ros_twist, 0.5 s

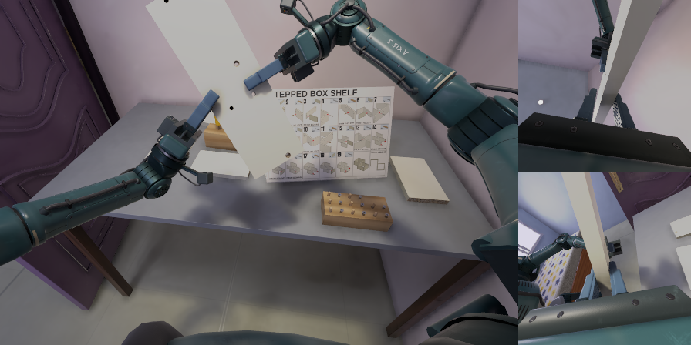R 539 -188 398, 4 90 -43, 88 -24 -42, 18. L 547 -112 377, 13 -73 67, 88 -24 -42, 29. Base. Head -22 42. Camera 107 -31 580, 69 -28 -67, -37 -93 0

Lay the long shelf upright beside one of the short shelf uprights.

right_twist: {linear: {x: 0.000, y: 0.000, z: 0.000}, angular: {x: 0.00, y: 0.00, z: 0.00}}
right_gripper: {position: 0.000}
left_twist: {linear: {x: -0.001, y: 0.005, z: -0.005}, angular: {x: 0.00, y: 0.00, z: 0.00}}
left_gripper: {position: 0.045}
cmd_vel: {linear: {x: 0.000, y: 0.000}, angular: {z: 0.000}}
head: {pan: 0.00, tilt: 0.00}
